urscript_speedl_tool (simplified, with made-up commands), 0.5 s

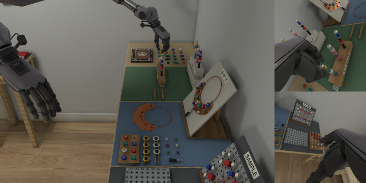R -275 403 551, 0 100 0, 87 0 -49, 96, tips 15 -12 123, 26 105 124, 5 106 125, -16 106 122, -40 102 103. L 137 619 1397, 0 100 0, -74 0 67, 21, tips 15 -29 124, 22 -65 126, 5 -65 125, -11 -40 66, -27 -38 59. Base. Camera 777, -1 55 83, 100 1 0

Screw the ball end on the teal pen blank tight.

right: speedl(in_tool([0.000, 0.000, 0.000, 0.00, 0.00, 0.00]), a=5)
right: rq_move(0)
right: set_thumb([0.000, 0.000, 0.000])
right: set_index([0.000, 0.000, 0.000])
right: set_middle([0.000, 0.000, 0.000])
right: set_ring([0.000, 0.000, 0.000])
right: set_little([0.000, 0.000, 0.000])
left: speedl(in_tool([0.004, 0.005, 0.001, 0.00, 0.00, 0.00]), a=5)
left: rq_move(230)
left: set_thumb([0.000, -0.011, 0.001])
left: set_index([-0.002, 0.016, 0.000])
left: set_middle([0.000, 0.013, 0.001])
left: set_ring([0.000, 0.000, 0.000])
left: set_little([0.000, 0.000, 0.000])
set_base([0.000, 0.000, 0.000])
